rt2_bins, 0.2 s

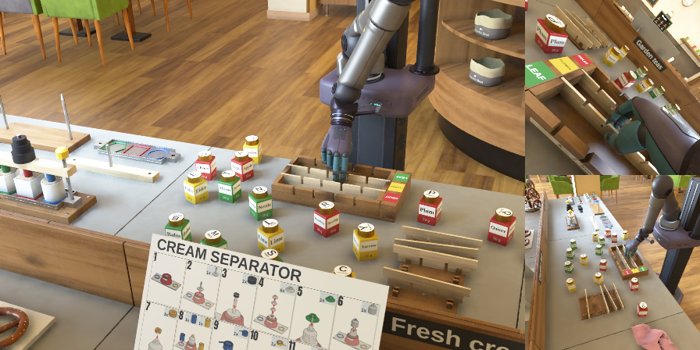R 348 70 38, 9 -3 -100, 95 29 8, 3, tips 16 38 124, 23 58 124, 5 55 125, -10 43 56, -22 42 51. Base. Camera 1737 701 881, -74 -47 -48, -51 86 -5

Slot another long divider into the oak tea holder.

0 128 128 130 128 128 128 200 128 120 128 128 135 128 128 137 128 128 127 130 128 128 130 128 128 128
